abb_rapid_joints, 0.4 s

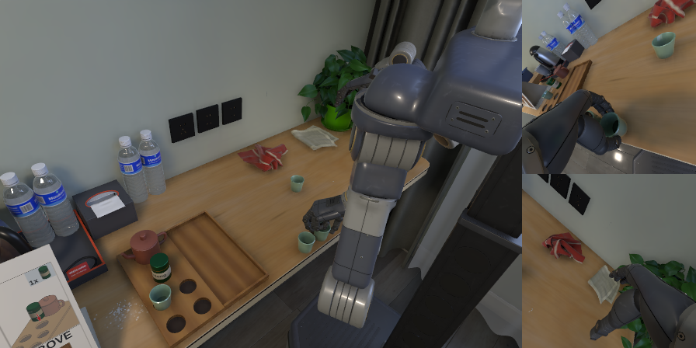R joints 82 43 -66 129 44 -97 17, 394 -295 983, 0 0 -100, 100 0 0, 96, tips 15 -12 123, 21 106 124, 4 106 125, -13 107 122, -28 104 102. L joints -60 -20 -14 118 -42 -105 95, 220 81 789, 0 0 -100, -86 -51 0, 40, tips 15 -17 124, 24 -72 125, 6 -72 125, -10 -40 66, -22 -39 59. Torso joints 586. Base. Camera -76 690 1472, 53 -59 -61, -72 -69 4
T_ROB_R: MoveAbsJ [82.4,43.3,-66.4,128.8,43.9,-97.2,17.3], vmax, fine, tool0;
T_ROB_R: g_MoveTo 96.0;
T_ROB_R: Set_thumb [15.0,-12.0,123.1];
T_ROB_R: Set_index [21.1,105.6,124.2];
T_ROB_R: Set_middle [3.9,106.3,125.3];
T_ROB_R: Set_ring [-12.5,106.7,121.6];
T_ROB_R: Set_little [-28.2,104.3,102.2];
T_ROB_L: MoveAbsJ [-60.2,-19.9,-13.9,118.1,-42.1,-104.6,95.3], vmax, fine, tool0;
T_ROB_L: g_MoveTo 40.4;
T_ROB_L: Set_thumb [15.1,-16.7,124.4];
T_ROB_L: Set_index [23.9,-71.9,125.2];
T_ROB_L: Set_middle [6.4,-72.4,125.2];
T_ROB_L: Set_ring [-10.0,-40.0,66.0];
T_ROB_L: Set_little [-21.5,-38.6,59.2];
Set_torso [585.9];
Set_base [0.0,0.0,0.0];

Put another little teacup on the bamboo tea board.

T_ROB_L: MoveAbsJ [-60.1,-19.0,-14.1,120.2,-42.5,-107.0,93.3], vmax, fine, tool0;
T_ROB_L: g_MoveTo 22.8;
T_ROB_L: Set_thumb [17.1,-47.4,116.2];
T_ROB_L: Set_index [21.8,-56.2,121.3];
T_ROB_L: Set_middle [6.0,-57.5,120.1];
T_ROB_L: Set_ring [-9.9,-40.4,60.9];
T_ROB_L: Set_little [-20.4,-39.8,55.8];
Set_base [0.0,0.1,0.0];
